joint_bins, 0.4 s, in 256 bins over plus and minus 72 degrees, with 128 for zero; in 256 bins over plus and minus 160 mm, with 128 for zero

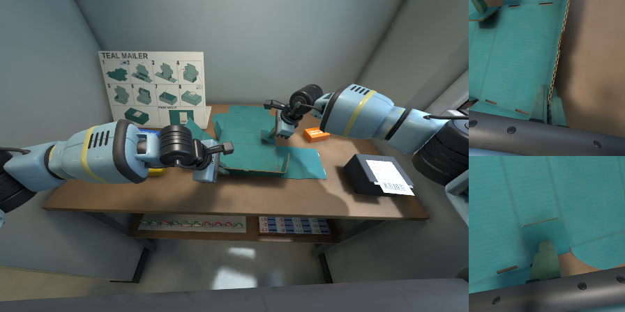R joints 115 32 -92 71 -93 60 -43, 688 -173 33, 31 26 -91, 95 -15 28, 0. L joints 110 33 -90 112 -114 58 -20, 511 15 43, 29 -46 -84, -91 13 -39, 3. Torso joints 357. Base. Head -2 49. Camera 210 -3 455, 66 -3 -75, -4 -100 0

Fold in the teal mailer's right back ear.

138 144 132 155 130 140 140 0 128 128 128 128 128 128 128 0 128 128 128 128 128 128
